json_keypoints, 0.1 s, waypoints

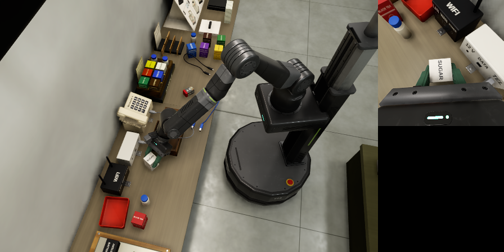R 727 248 45, 45 38 -81, 64 -77 0, 44. Base. Camera 627 832 1253, -6 -52 -85, -99 11 0
{"arm": {"points": [673.3, 203.0, 141.7, 707.0, 272.9, 44.8, 747.8, 223.6, 44.5]}, "base": [0.0, 0.0, 0.000]}

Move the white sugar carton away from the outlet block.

{"arm": {"points": [663.8, 203.7, 156.8, 697.6, 273.0, 59.8, 737.4, 225.8, 59.5]}, "base": [0.2, -0.1, 0.000]}
